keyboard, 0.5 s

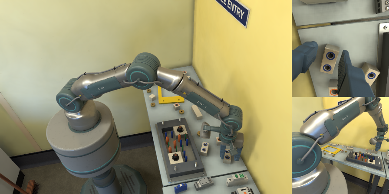R 255 912 578, 0 100 0, -97 0 26, 42. Base. Camera 973, -7 67 74, 99 11 0

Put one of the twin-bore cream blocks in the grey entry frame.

> d2 f27 s1
